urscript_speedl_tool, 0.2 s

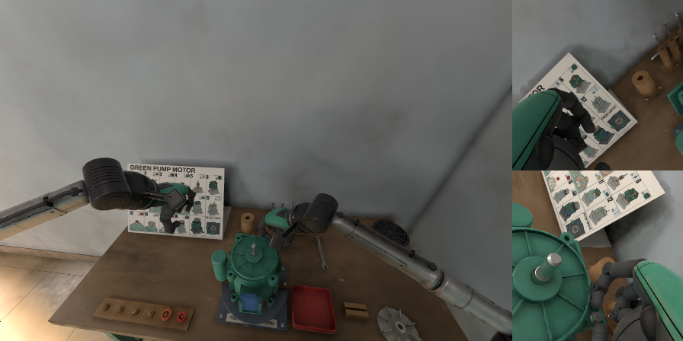R 54 481 336, 1 100 0, -63 1 78, 4, tips 12 33 106, 26 60 108, 7 45 71, -10 41 63, -21 40 57. L -186 374 325, 1 100 1, -26 1 -97, 21, tips 17 -22 106, 17 -72 107, 7 -43 74, -10 -40 66, -21 -39 60. Base. Camera 692, 0 57 82, 100 0 0

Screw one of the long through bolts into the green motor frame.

speedl(in_tool([0.000, 0.000, 0.000, 0.00, 0.00, 0.00]), a=5) # right
rq_move(255) # right
set_thumb([0.013, 0.023, -0.005]) # right
set_index([-0.011, -0.024, -0.010]) # right
set_middle([0.000, 0.000, 0.000]) # right
set_ring([0.000, 0.000, 0.000]) # right
set_little([0.000, 0.000, 0.000]) # right
speedl(in_tool([0.000, 0.000, 0.000, 0.00, 0.00, 0.00]), a=5) # left
rq_move(198) # left
set_thumb([0.000, 0.000, 0.000]) # left
set_index([0.000, 0.000, 0.000]) # left
set_middle([0.000, 0.000, 0.000]) # left
set_ring([0.000, 0.000, 0.000]) # left
set_little([0.000, 0.000, 0.000]) # left
set_base([0.000, 0.000, 0.00])
